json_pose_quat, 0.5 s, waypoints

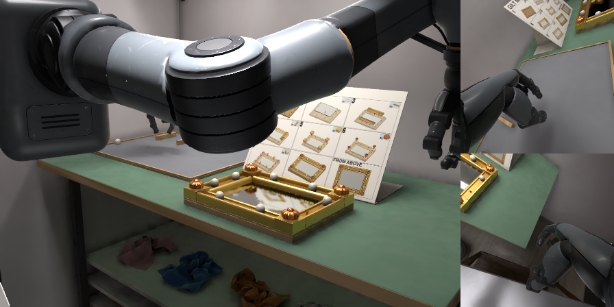R 454 -524 228, -43 -3 -90, 90 8 -43, 28, tips 17 16 108, 27 77 109, 6 44 74, -13 40 66. L 513 503 98, 0 -3 -100, -86 51 -2, 15, tips 17 -25 123, 25 -68 125, 6 -44 75, -13 -40 66. Base. Camera -112 -860 393, 53 81 -25, 84 -55 1
{"right": {"position": [0.454, -0.524, 0.228], "rotation": [0.151, -0.660, -0.718, 0.161], "gripper": 0.028, "thumb": [0.017, 0.016, 0.108], "index": [0.027, 0.077, 0.109], "middle": [0.006, 0.044, 0.074], "ring": [-0.013, 0.040, 0.066]}, "left": {"position": [0.513, 0.503, 0.098], "rotation": [0.006, 0.493, -0.870, 0.016], "gripper": 0.015, "thumb": [0.017, -0.025, 0.123], "index": [0.025, -0.068, 0.125], "middle": [0.006, -0.044, 0.075], "ring": [-0.013, -0.040, 0.066]}, "base": [0.000, 0.000, 0.000]}

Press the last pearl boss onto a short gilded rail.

{"right": {"position": [0.455, -0.524, 0.228], "rotation": [0.149, -0.658, -0.720, 0.161], "gripper": 0.029, "thumb": [0.018, 0.015, 0.107], "ring": [-0.013, 0.040, 0.067]}, "left": {"position": [0.487, 0.628, 0.098], "rotation": [0.003, 0.711, -0.703, 0.011], "thumb": [0.017, -0.024, 0.123], "index": [0.026, -0.068, 0.125], "middle": [0.006, -0.044, 0.074], "ring": [-0.013, -0.040, 0.067]}, "base": [0.000, 0.000, -0.001]}
